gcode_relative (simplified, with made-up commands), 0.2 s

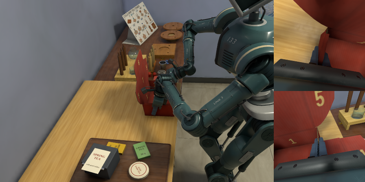R 443 -217 61, 90 -8 -44, -9 -100 0, 2. L 460 13 27, 29 -3 -96, -11 -99 0, 9. Base. Camera 403 1023 878, 11 -81 -57, -99 -6 -10

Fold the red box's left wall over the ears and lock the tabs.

T1 G91 G1 X-0.1 Y-0.3 Z-0.2 A0.0 B0.0 C0.0 S3.8
T2 G91 G1 X1.3 Y-0.6 Z0.1 A-0.1 B-3.2 C0.1 S0.0
